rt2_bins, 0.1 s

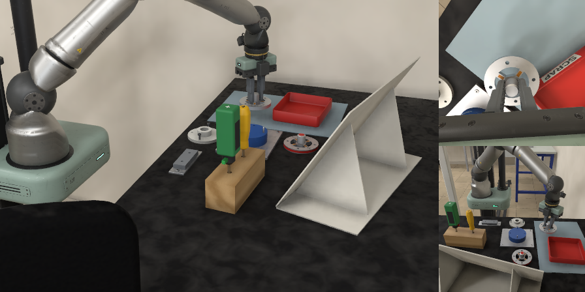R 473 443 797, 0 1 -100, 64 77 1, 21. Camera 929 -1154 1441, -30 85 -44, 94 33 0

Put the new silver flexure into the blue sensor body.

0 132 112 132 127 128 145 254
